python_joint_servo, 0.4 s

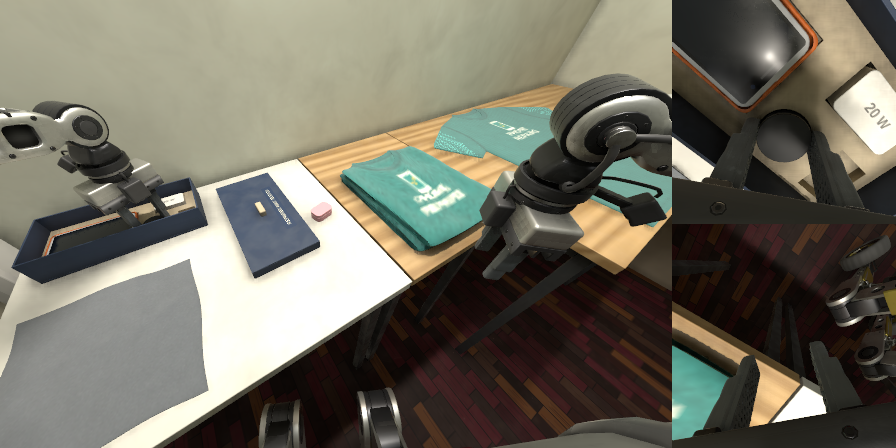R joints 108 76 -99 136 -81 93 -12, 299 -268 94, 0 0 -100, -95 31 0, 45. L joints 104 53 -115 79 101 -78 82, 508 355 33, 0 0 -100, 85 -52 0, 42. Torso joints 288. Base. Head -6 46. Camera 120 -9 382, 69 -7 -72, -11 -99 0
right.servo_j([1.884, 1.323, -1.731, 2.371, -1.414, 1.621, -0.214])
right.gripper.move(0.045)
left.servo_j([1.810, 0.923, -2.012, 1.383, 1.759, -1.354, 1.427])
left.gripper.move(0.042)
torso.move(0.288)
base.move(0.000, 0.000, 0.000)
head.move(-0.106, 0.802)

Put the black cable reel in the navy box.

left.servo_j([1.806, 0.925, -2.009, 1.379, 1.766, -1.351, 1.420])
left.gripper.move(0.053)
